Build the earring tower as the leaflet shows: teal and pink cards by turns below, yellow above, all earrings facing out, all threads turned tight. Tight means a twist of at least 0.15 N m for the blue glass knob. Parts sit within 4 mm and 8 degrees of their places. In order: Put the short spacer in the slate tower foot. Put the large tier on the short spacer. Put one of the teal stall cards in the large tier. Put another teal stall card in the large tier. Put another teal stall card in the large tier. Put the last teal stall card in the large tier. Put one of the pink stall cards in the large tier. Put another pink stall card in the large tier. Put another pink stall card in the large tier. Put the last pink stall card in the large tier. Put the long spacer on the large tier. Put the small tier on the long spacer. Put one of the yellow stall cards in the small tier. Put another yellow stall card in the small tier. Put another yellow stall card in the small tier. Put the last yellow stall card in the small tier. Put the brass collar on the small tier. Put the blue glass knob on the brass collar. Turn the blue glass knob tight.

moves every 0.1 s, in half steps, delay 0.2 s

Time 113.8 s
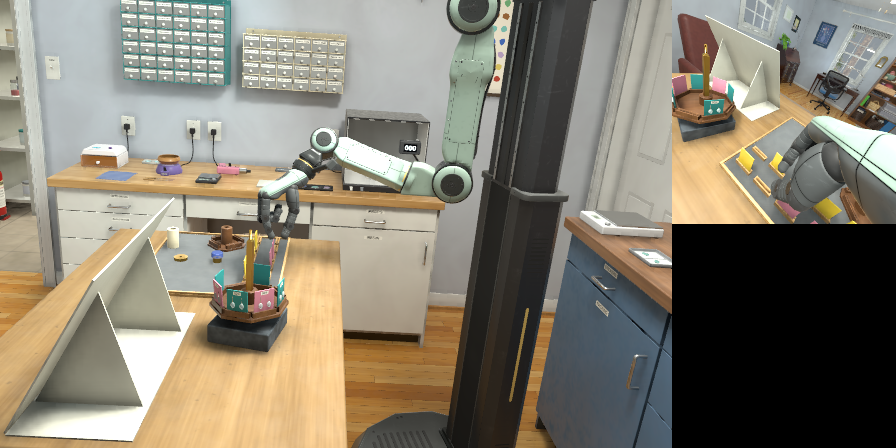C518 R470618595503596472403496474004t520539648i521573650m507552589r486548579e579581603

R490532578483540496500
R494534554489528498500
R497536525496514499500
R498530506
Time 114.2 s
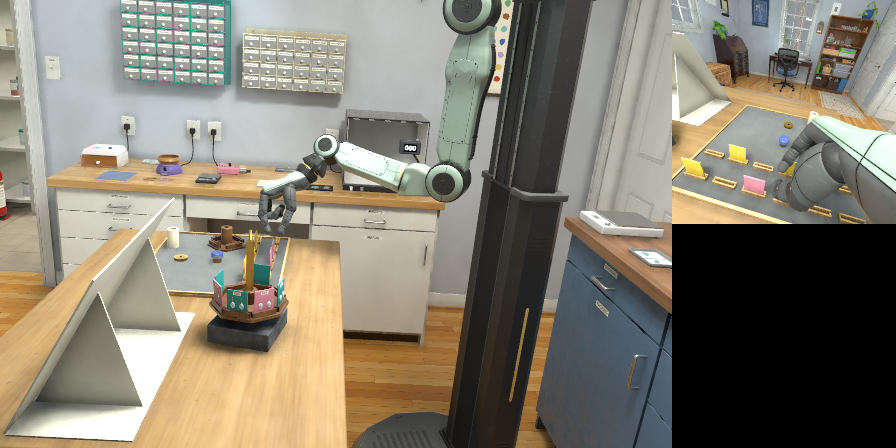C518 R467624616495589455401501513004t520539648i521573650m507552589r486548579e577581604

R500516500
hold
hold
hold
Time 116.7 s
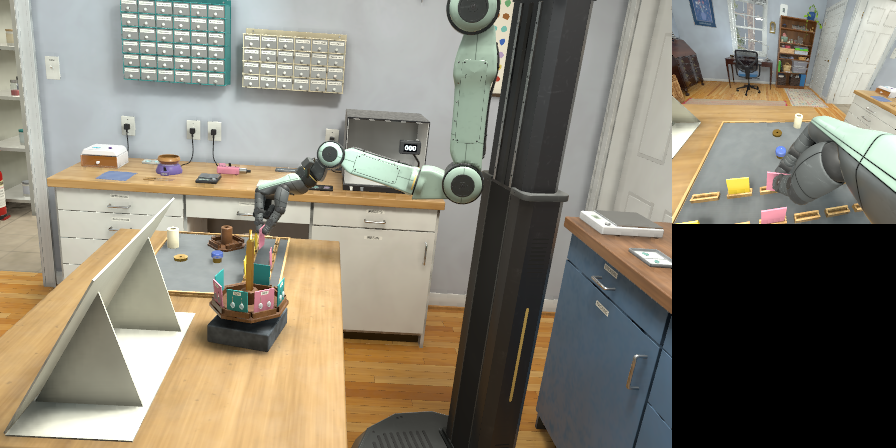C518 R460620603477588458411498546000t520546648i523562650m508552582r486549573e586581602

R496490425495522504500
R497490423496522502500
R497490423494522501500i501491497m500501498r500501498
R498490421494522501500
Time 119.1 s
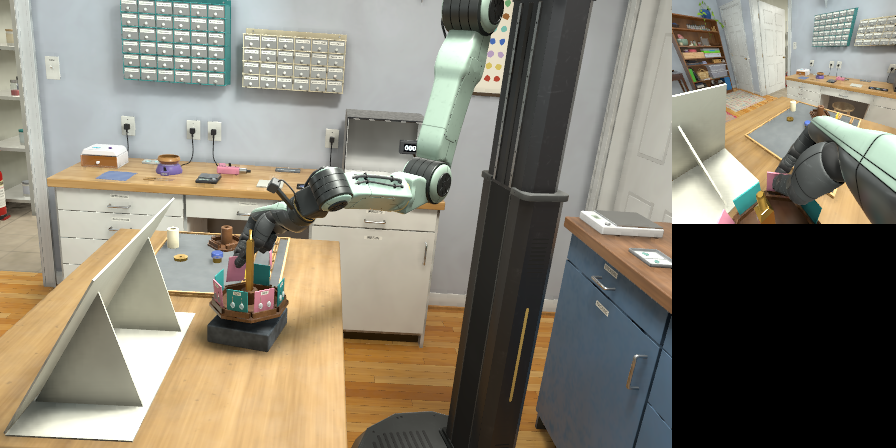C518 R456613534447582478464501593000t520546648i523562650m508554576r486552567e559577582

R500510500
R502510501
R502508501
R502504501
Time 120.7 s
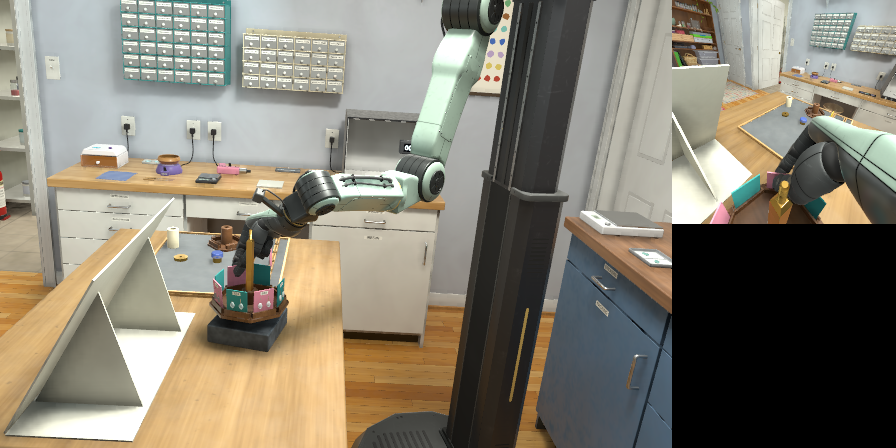C518 R456618534455588484466499594000t520546648i523562650m508554576r486552567e554575578

Rt501505499i500496499
Rt500499500i500501500
R500500500
hold
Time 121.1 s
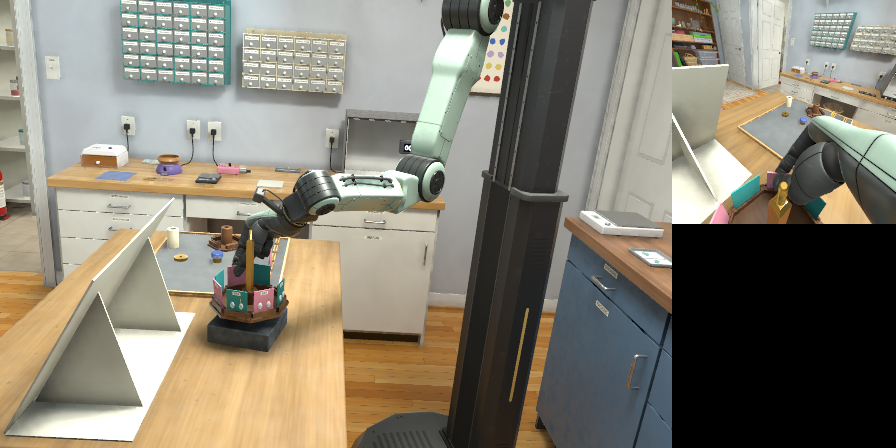C518 R456618534455588484466500594000t520546649i523562650m508554576r486552567e554575578

Rt501501500i500503501
Rt500500499
Rt500496499i498512501m500500501r500500501
Rt500492500i498513499m500499506r500498505
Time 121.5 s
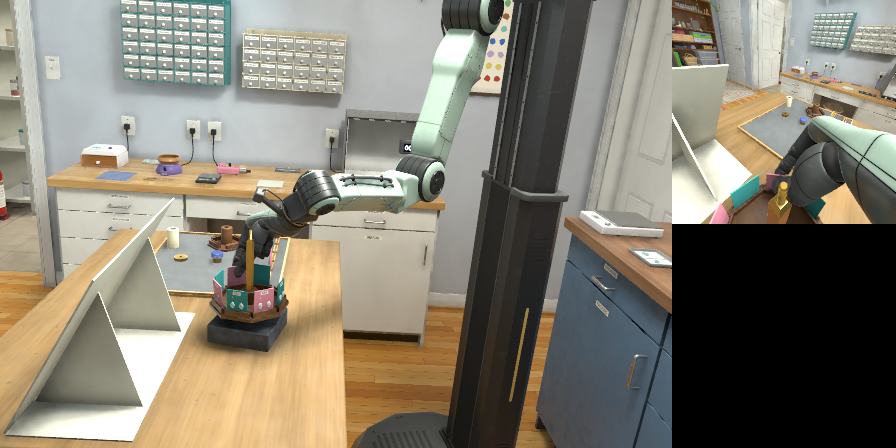C518 R456618534455588484466500594000t519543649i523561650m508554576r486552567e554575578

Rt500494500i498509499m500499507r500499506
Rt500498500i499503499m500500506r500499506
R500488500t500502500i500499500m500500503r500499506
R502468501m500500503r500498505
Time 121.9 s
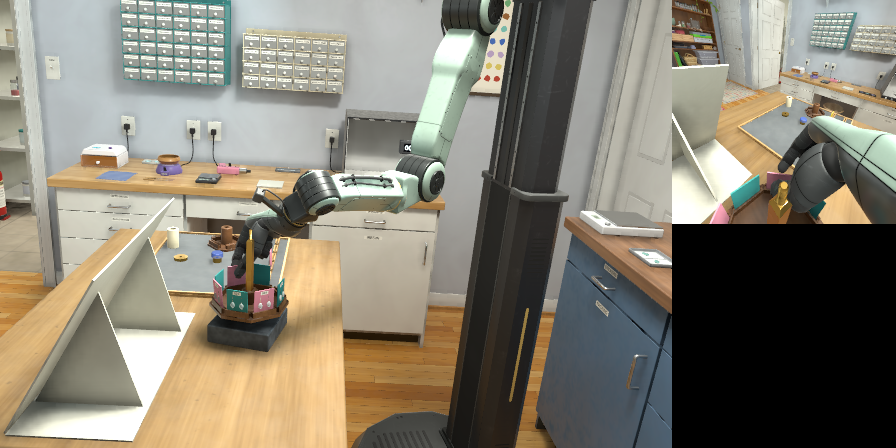C518 R456618534455588484466500594007t519537649i521574650m508552581r486550572e554575578

R501460513499486497500t500496500i499505500r500498504
R501466534500462493500t500492500i499509500m500500503
R502478550503448492500t500489500i499511500m499500503
R503490553505446493500t500489500i499511500
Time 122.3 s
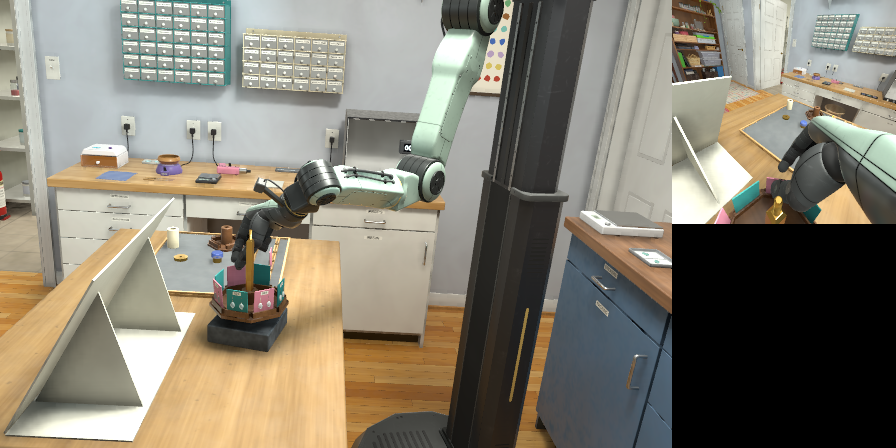C518 R456613534457588482462500593006t519538648i521574650m508552585r486548578e555575579

R502498550505446493500m500500503
R502502547505446493500m500500502
R501504544505450496500
R502506543505452496500
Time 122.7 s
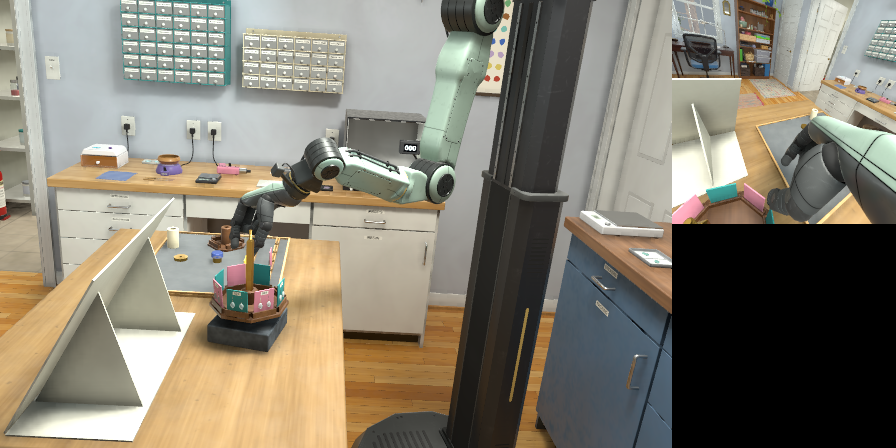C518 R457610545473592470428501569026t519525648i520588650m508552588r486548579e564579593

R502508543507452497500
R502508543507452497500
R503508541507452497500
R502508540507452500500
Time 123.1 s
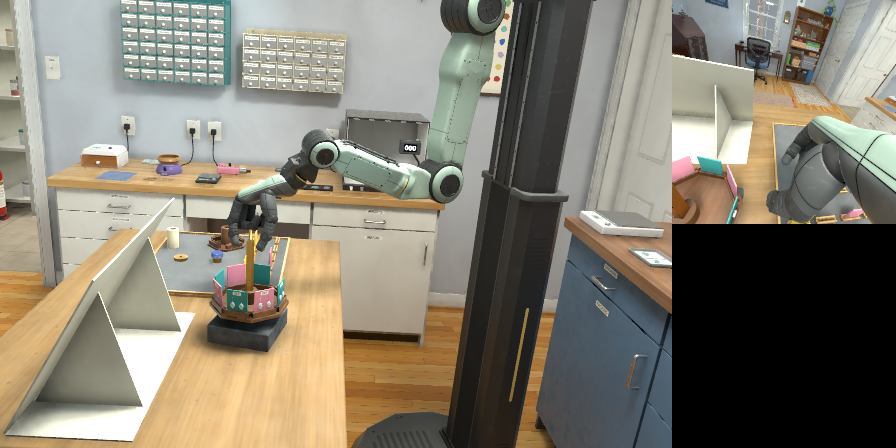C518 R458611555489594467407502537028t519524648i520589650m508552589r486548579e570581600

R503510541507454500500
R505510542507452500500
R503510541509450501500
R503512541509448501500
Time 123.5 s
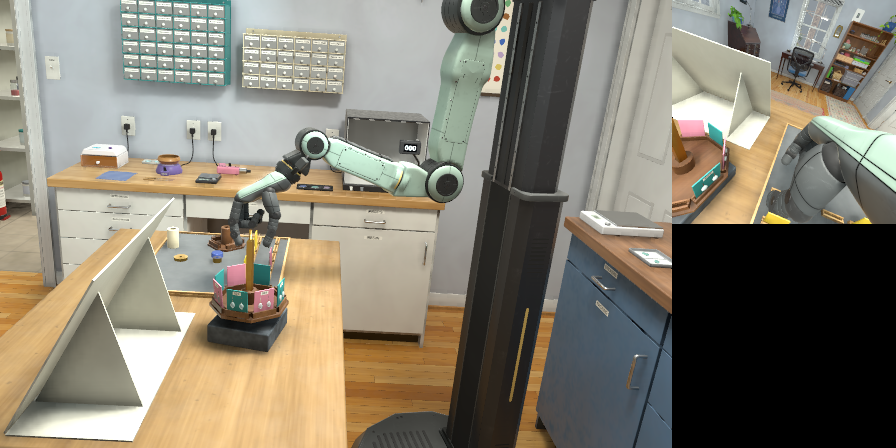C518 R460613564502595470400502501028t519524648i520589650m508552589r486548579e570581602

R505512542508448503500
R506510545508446503500
R507512546509444504500
R506512548508442506500
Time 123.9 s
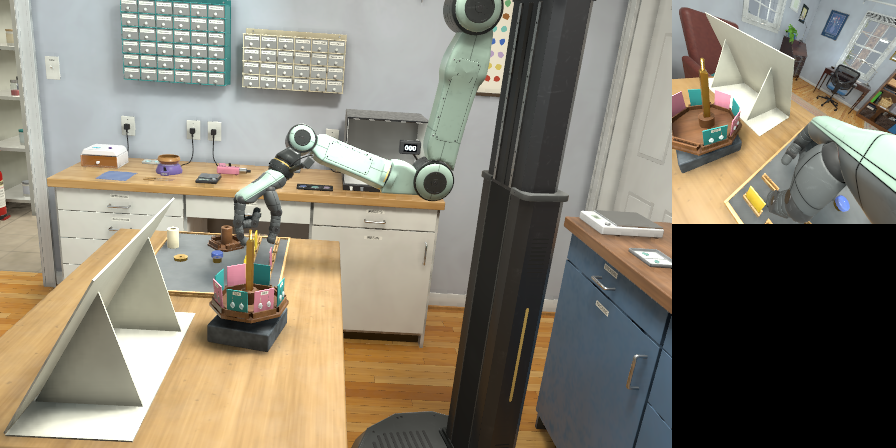C518 R461616574510597479408501462028t519524648i520589650m508552589r486548579e565580603

R509512550507438507500
R510512553506434509500
R510512553504432508500
R509514554504432508500
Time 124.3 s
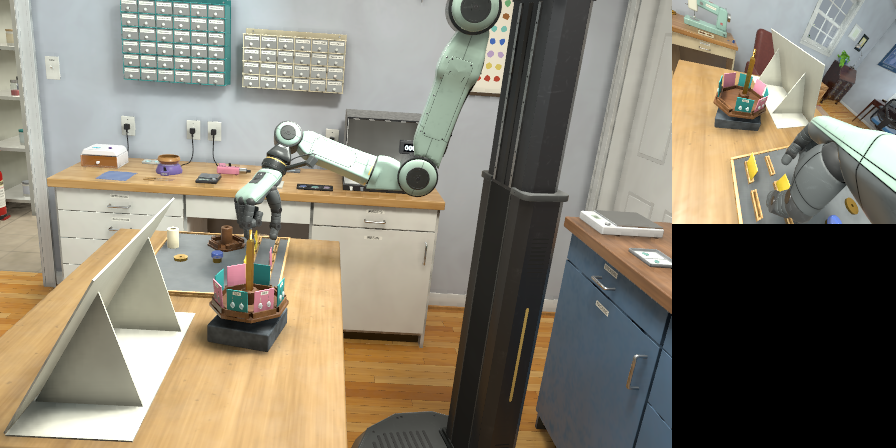C518 R463618585512599490434500425028t519524648i520589650m508552589r486548579e556578606

R510518553503434509500
R510522546503444507500
R507526532502460504500
R504530515503478502500
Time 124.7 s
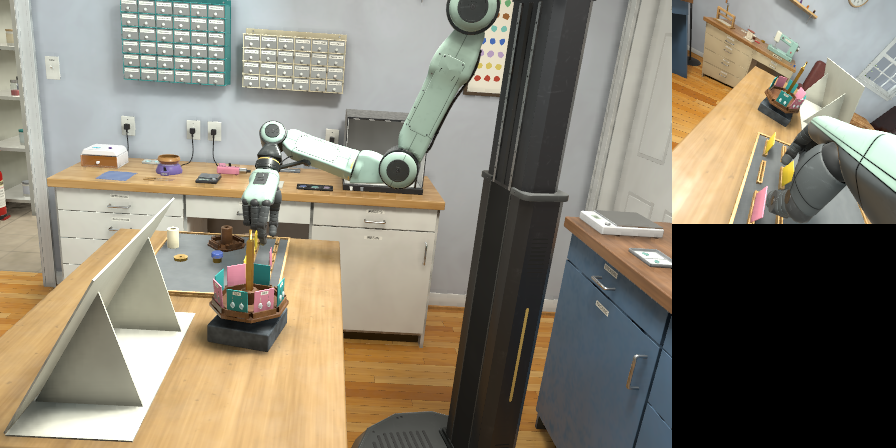C518 R465621596508600497474499403028t519524648i520589650m508552589r486548579e545575611

R502528504502492501500
R500518500
R500506500
hold
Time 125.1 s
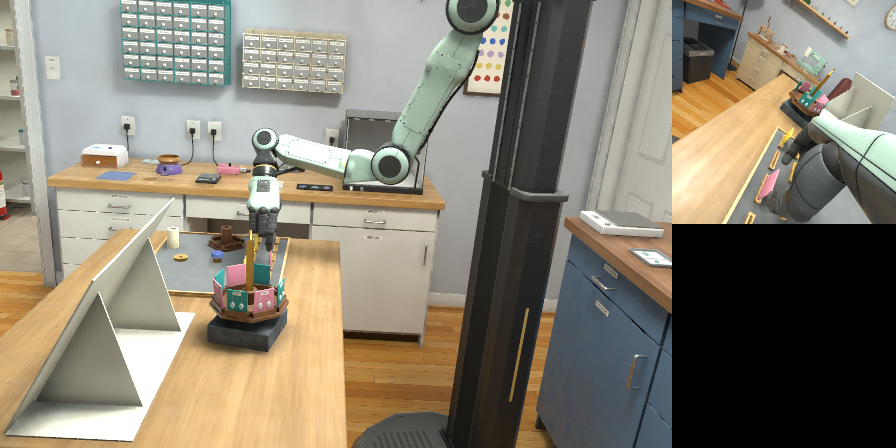C518 R466628602504600499500499400028t519524648i520589650m508552589r486548579e541574612

hold
hold
R501510498
R501520498502500501500
R500522500
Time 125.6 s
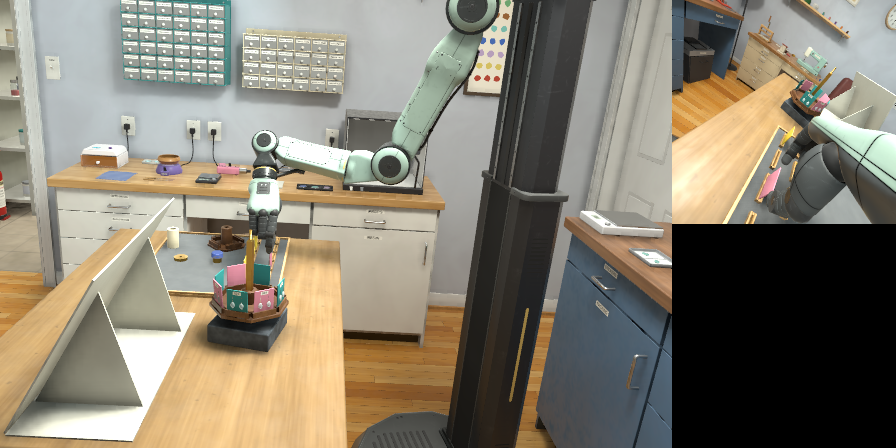C518 R466629602504600500500500400028t519524648i520589650m508552589r486548579e541574612

R502518501t500502500i500498500
R500510500t500501500i500499500
Rt500503500i500498500m500500499r500501499
Rt500501500m500500501r500500501
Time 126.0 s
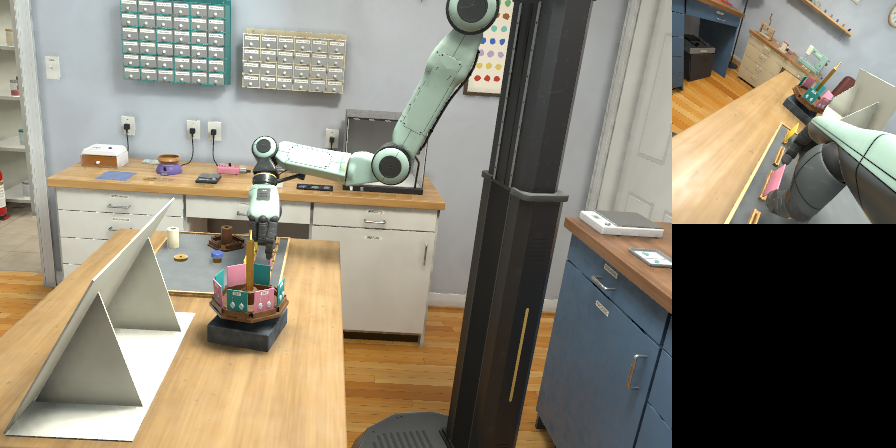C518 R466633602504600500500500400027t519524648i520588650m508552589r486548579e542574612

Ri500499500m500500501r500500501
Rt500501500i500498500m500500499r500500499
Ri500499500m500501500r500501500
Ri500499500r500500501
R500496500t500501500i500498500m500500499r500500499
R500480500m500500498
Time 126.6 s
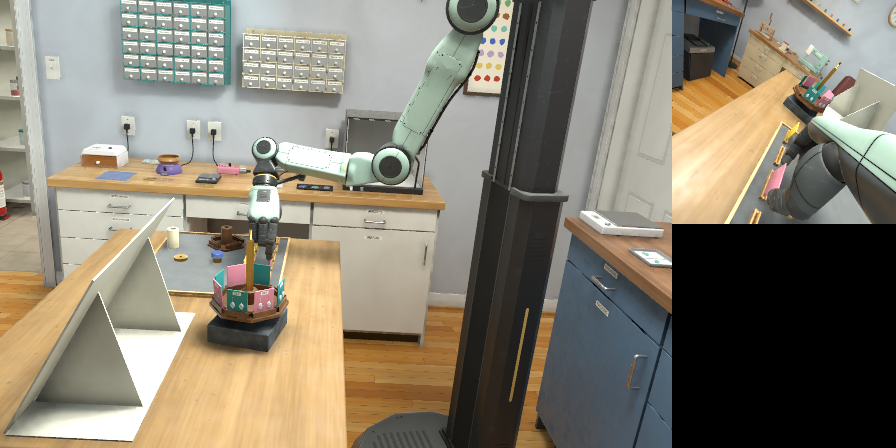C518 R466634601504600500500500400024t520526649i520587650m508553589r486549579e542574612

R500462500500506500500r500500497
R499460502502530501500t500502500m500500498
R502466501503556499500i500498500
R502478501503574499500
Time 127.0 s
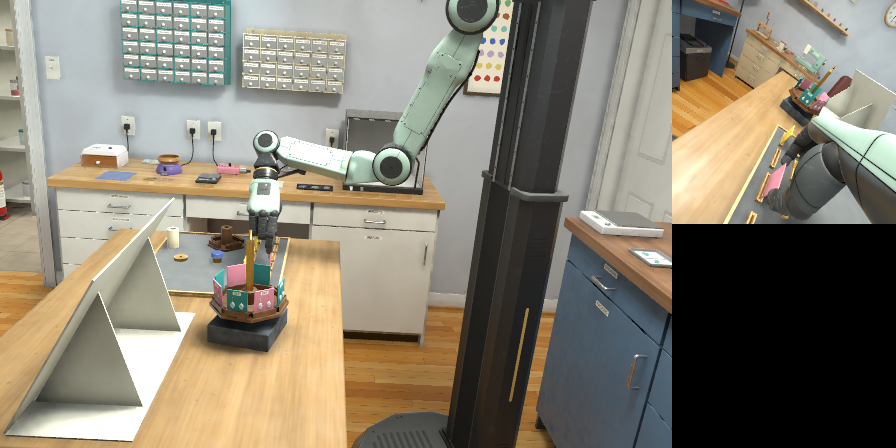C518 R466628602504600500495501400024t520526649i520586650m508553587r486549577e542574612

R501488503503584499500t500502500
R502496501503582499500t500503500
R500498500504578501500i500498499
R499500502504574501500
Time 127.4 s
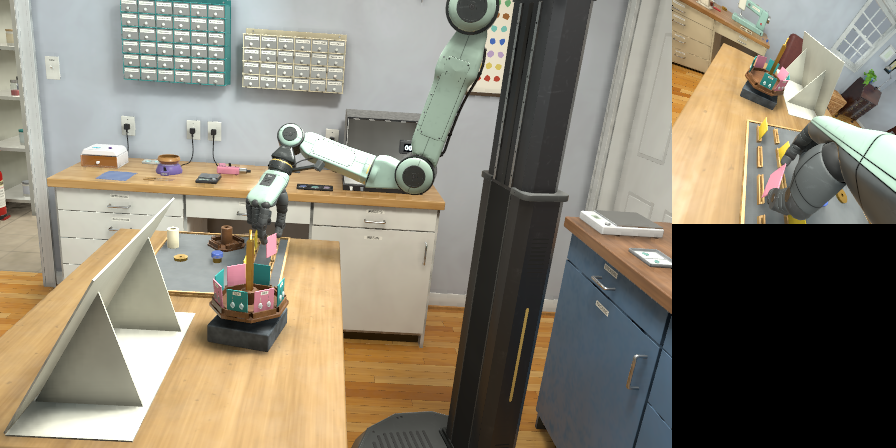C518 R466624602505600500441503419023t520527649i520585650m508553586r486548577e557579609

R501500503503568499500t500501500
R502498501503562499500t500502500
R500498500503562499500t500502499
R500500500503560499500
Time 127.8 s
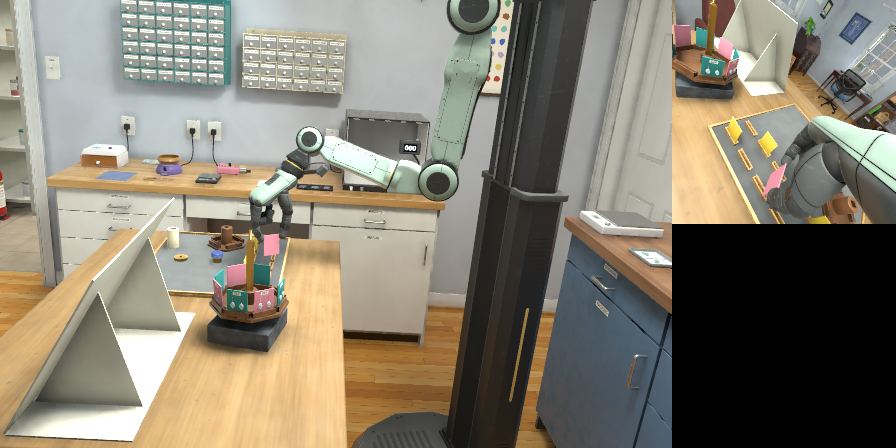C518 R466623602506600499408506462023t520527649i520585650m508553586r486548577e571581605

R500500500503560499500
R499500502501560498500
R501500503501558498500
R502498501502558497500
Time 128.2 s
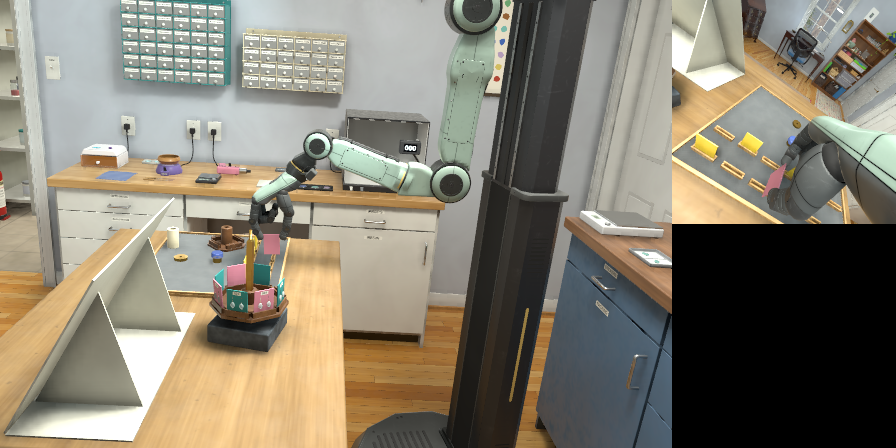C518 R466623602506600497401507509023t520527648i520585650m508553586r486548577e577581604

R500498500502560497500
R500498500499562497500
R500498500499566497500
R500498500501570496500
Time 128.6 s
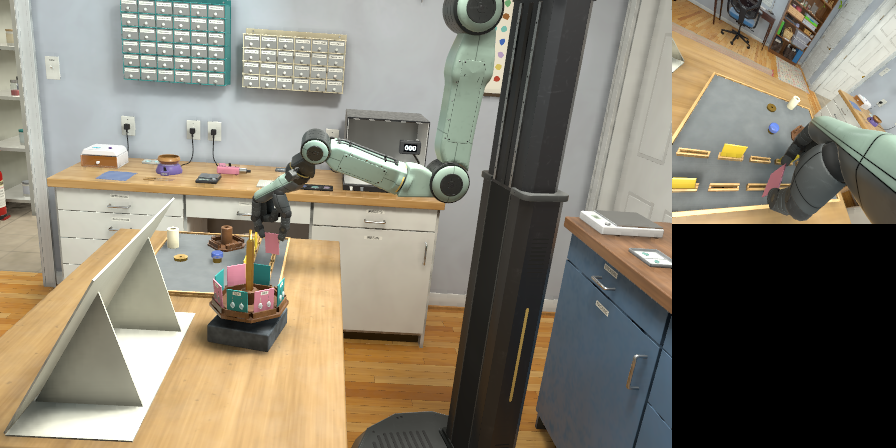C518 R466622603506600495412508547023t520527648i520585650m508553586r486548577e575581603

R500500500499576494500
R499502502498580496500
R500510500498576496500
R502518501498566496500
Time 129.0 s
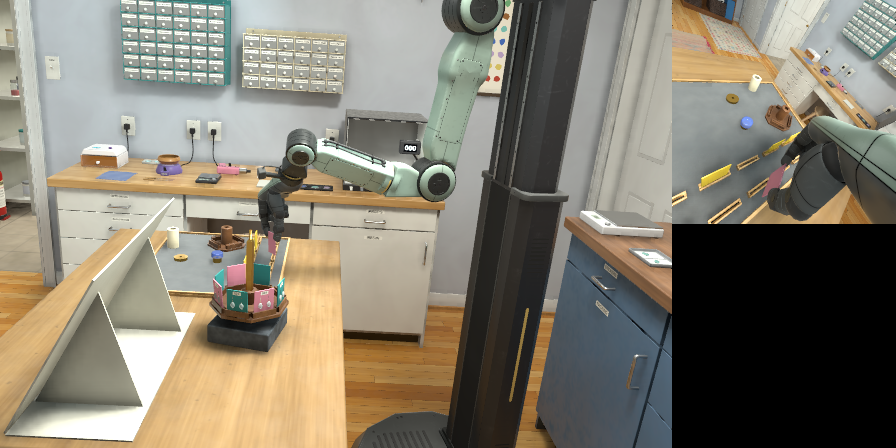C518 R467622603503599490457511590023t520527648i520585650m508553586r486548577e566580601

R502524501499546497500
R500528500499522497500
R500522500499508497500
hold
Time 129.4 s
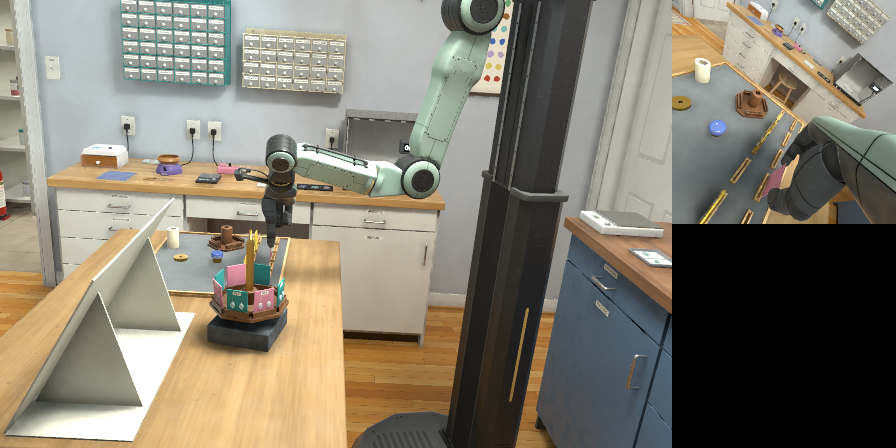C518 R467627603500599488498512599023t520527648i520585650m508553586r486548577e555578598

hold
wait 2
R503504499499500502500
R503508499498500503500
R503510499
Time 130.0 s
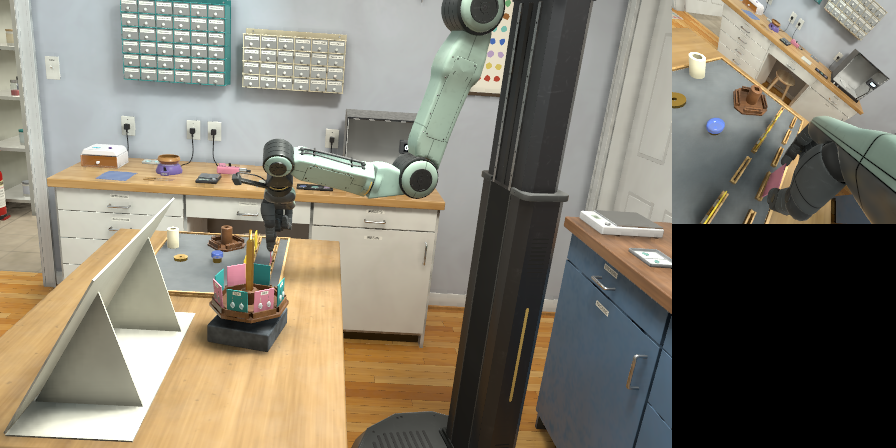C518 R467629603500599488500512599023t520527648i520585650m508553586r486548577e554578598

R502510501
R499508502
R499504502
hold
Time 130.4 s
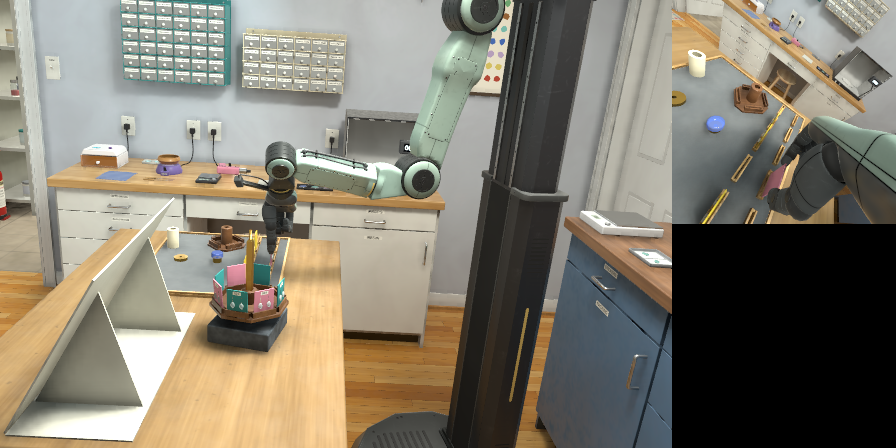C518 R467631603499599487500513599023t520527648i520585650m508553586r486548577e555578598

R502500501504500501500
R501502498509500501500
R500502493512500501500
R500502490513500499500
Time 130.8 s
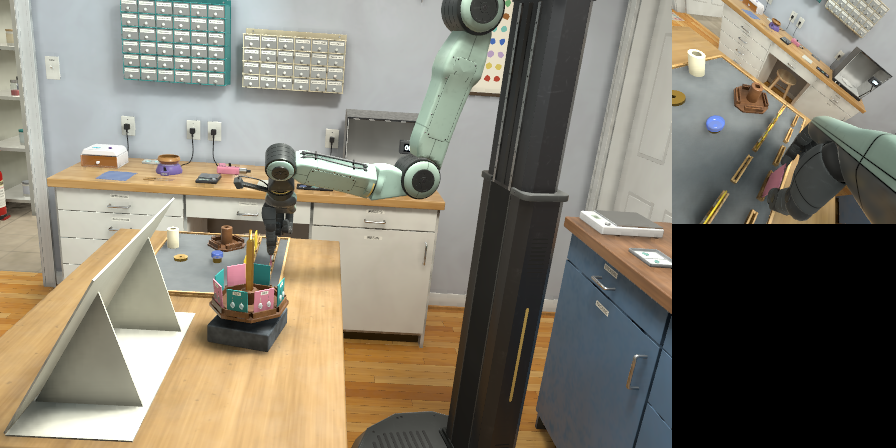C518 R467631603499599487500513599023t520527648i520585650m508553586r486548577e555578598

R500506490513500499500
R499510494
R499510497
R501506498
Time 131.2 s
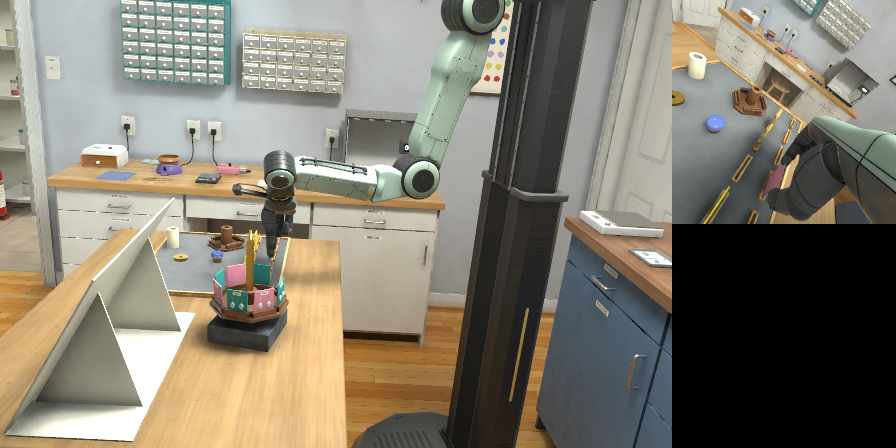C518 R467632602499600498500502600023t520527648i520585650m508553586r486548577e554578597

hold
hold
hold
Rt500501500i500499500
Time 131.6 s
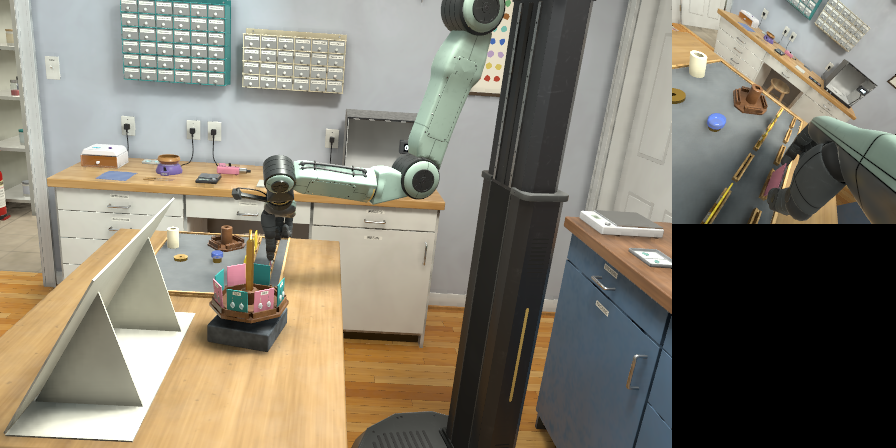C518 R467634601499600498500502600023t520527648i520585650m508553586r486548577e554578596

Rt500499500i500499500
Ri500501500
Rt500499500i500501500
Rt500499500i500502500
Rt500498500i500502500
Rm500500501r500500501
Rm500500502r500500502
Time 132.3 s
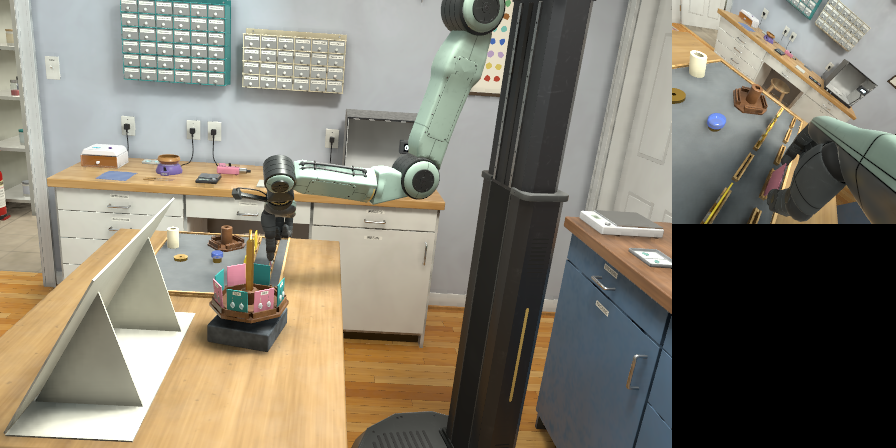C518 R467634601499600498500502600025t519526648i520587650m508553586r486548577e554578596

R500488500t500499500m500500502r500500502
R500466500502498501500i499501500m500500502r500500502
R500454500502484501500t500504500i499497500m500500502
R500458500503460502500t500507500i500494500
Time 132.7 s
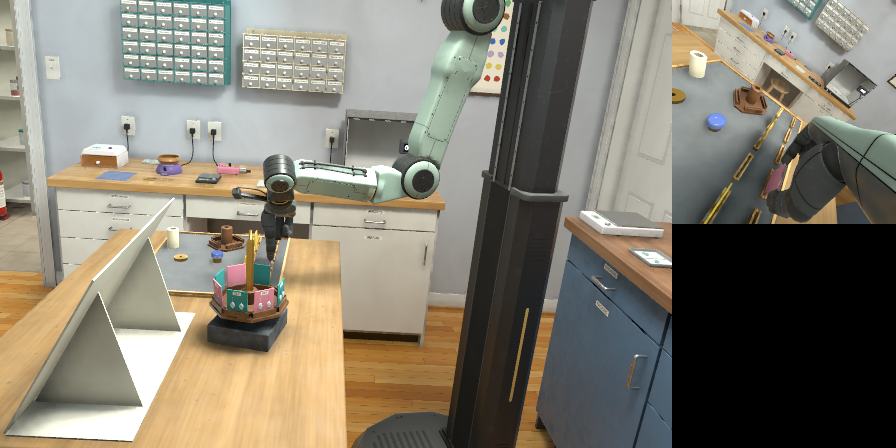C518 R467633601499600498500502600027t519524648i520588650m508552587r486548578e554578596

R502470501505438506500t500510500i501490500
R503486502503420509500t500510500i501489500
R503492502502416511500t500499500i500498500
R503494502502424511500t501500500i500499500m500500499r500500499
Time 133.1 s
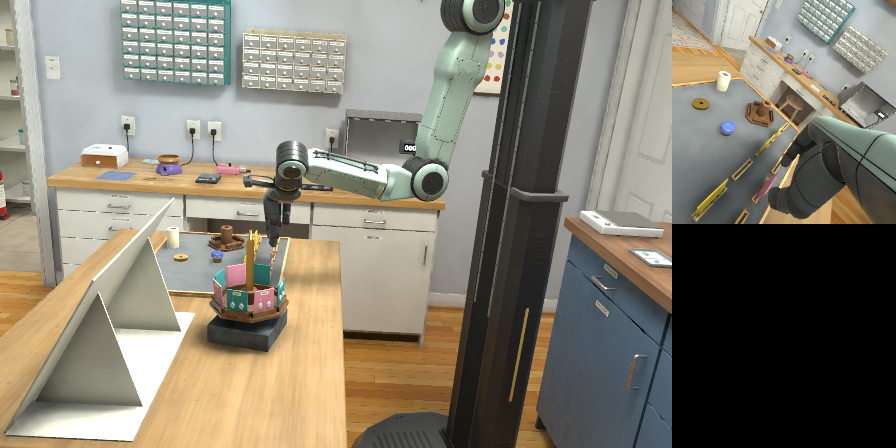C518 R467624601497600500472499596018t519530648i520583650m508552589r486548579e562580599

R502496501499430512500t500499500i500499500m499500500r500500501
R499498502498438511500t500504500i501495500
R501498503497448508500t500504500r500500501
R501498503497452508500t500504500
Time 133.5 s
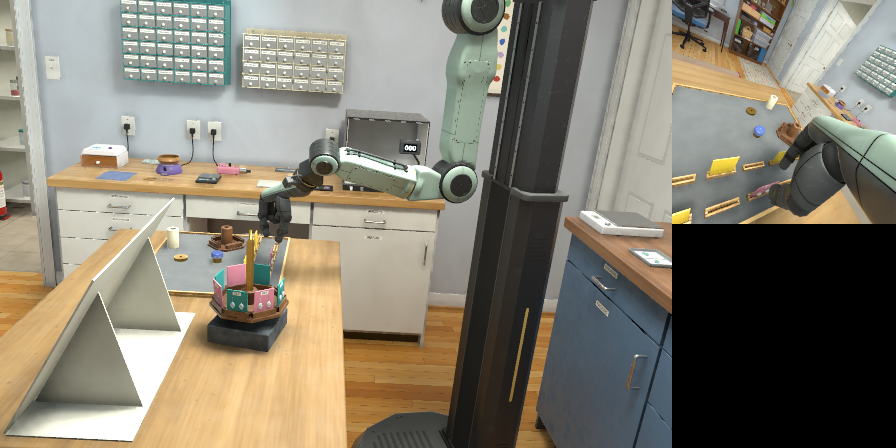C518 R467622602491600497423495564013t520533649i520578650m508552589r486548579e582581604

R501506503497454508500t499500500m501500500
R501520503497458508500t500501500i500498500m501500499r500500498
R499532502497470505500t500502500i500499500m501500500r500500499
R499536502t500502500i500499500
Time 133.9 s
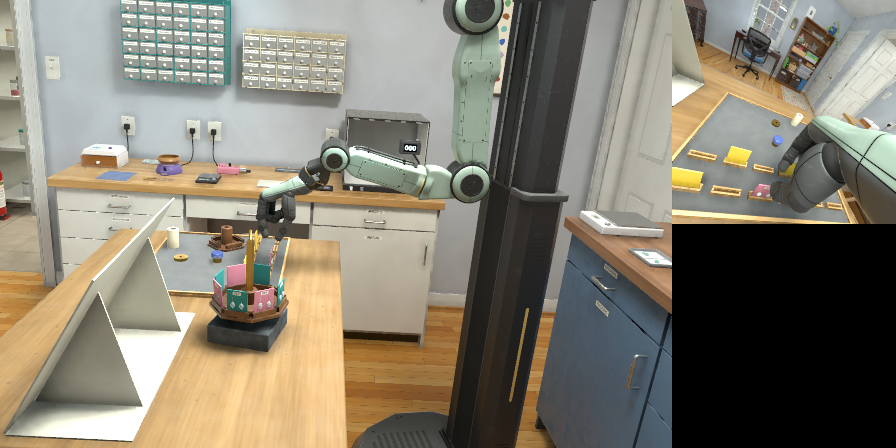C518 R467622602488599492406492534007t520537649i521574650m507552589r486548580e589580604

R500526500499496502500i500499500m500500499r500500499
R501512498i499500500m499500501r500500501
R502504501t500501500
Ri500501500m500500501
